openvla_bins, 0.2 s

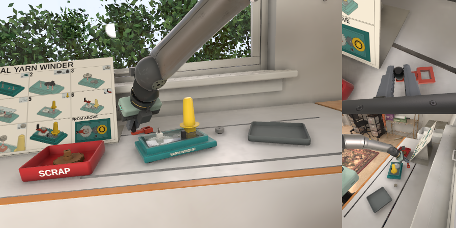R -117 34 673, -33 57 75, 84 -20 51, 14. Camera 242, -9 -97 -24

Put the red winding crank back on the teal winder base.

130 119 118 128 131 129 0
